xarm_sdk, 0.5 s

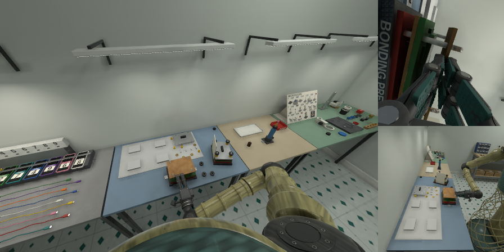R 528 -103 87, 100 -3 -3, 3 -1 100, 4. Base. Camera 131 -28 829, 73 -25 -64, -32 -95 0
arm.set_servo_cartesian([527.6, -103.4, 87.0, 91.7, -0.3, 88.2])
arm.set_gripper_position(32)
base.move(0.0, 0.0, 0.0)

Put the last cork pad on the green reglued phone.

arm.set_servo_cartesian([527.9, -103.1, 84.5, 91.7, -0.3, 88.2])
arm.set_gripper_position(0)
base.move(-0.1, 0.0, 0.0)
